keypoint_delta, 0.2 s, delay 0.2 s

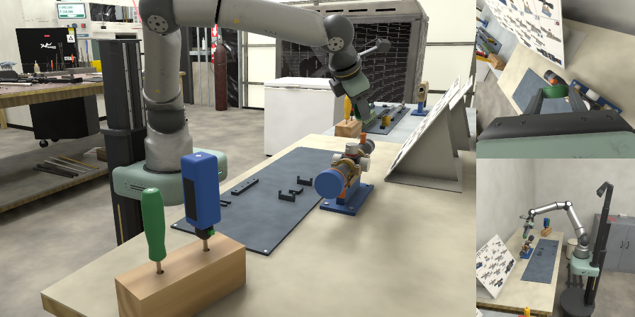R 298 163 931, 44 78 45, 18 41 -89, 48. Base. Camera 378, 0 30 96, 100 2 0

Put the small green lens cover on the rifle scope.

R540496583475543457522487487 B500500500
